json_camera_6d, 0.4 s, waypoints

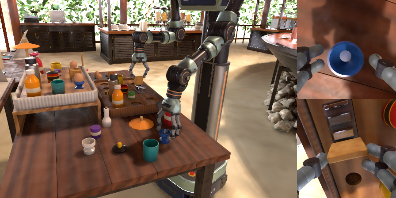R -61 -144 1379, -4 93 36, -98 4 -20, 48, tips 0 -33 145, 12 35 147, -12 29 146. L 68 132 898, -20 95 24, -60 -31 74, 62, tips 0 40 146, 12 -39 147, -12 -39 147. Base. Camera 1259, 3 -93 -37
{"right": {"position": [-0.061, -0.144, 1.379], "rotation": [0.201, 0.359, -0.911, -0.979, 0.040, -0.200], "gripper": 0.048, "thumb": [0.000, -0.033, 0.145], "index": [0.012, 0.035, 0.147], "middle": [-0.012, 0.029, 0.146]}, "left": {"position": [0.068, 0.132, 0.898], "rotation": [-0.779, 0.001, -0.628, -0.596, -0.313, 0.739], "gripper": 0.062, "thumb": [0.000, 0.040, 0.146], "index": [0.012, -0.039, 0.147], "middle": [-0.012, -0.039, 0.147]}, "base": [0.000, 0.000, 0.000]}

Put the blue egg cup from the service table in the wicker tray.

{"right": {"position": [-0.058, -0.143, 1.381], "rotation": [0.201, 0.367, -0.908, -0.979, 0.045, -0.198], "gripper": 0.033, "thumb": [0.000, -0.028, 0.144], "index": [0.012, 0.028, 0.146], "middle": [-0.012, 0.029, 0.146]}, "left": {"position": [0.068, 0.133, 0.898], "rotation": [-0.782, -0.006, -0.623, -0.589, -0.319, 0.743], "gripper": 0.043, "thumb": [0.000, 0.028, 0.146], "index": [0.012, -0.027, 0.147], "middle": [-0.012, -0.027, 0.147]}, "base": [0.000, 0.000, 0.000]}
